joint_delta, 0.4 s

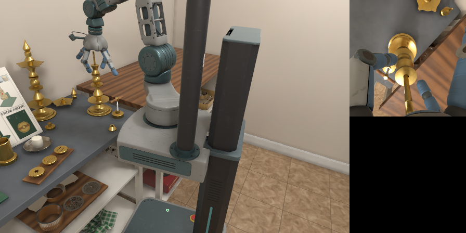R joints 59 -44 5 115 0 53 89, 489 -234 191, 11 -3 -99, -25 -97 1, 58, tips 0 -39 157, 121 0 141, 0 38 157, -122 0 140. Torso joints 594. Base. Camera -184 729 579, 24 -84 -49, -95 -30 6

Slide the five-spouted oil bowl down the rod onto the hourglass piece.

R487522521438494542477499t500501500i502500497m500500500r498500498 B500500500
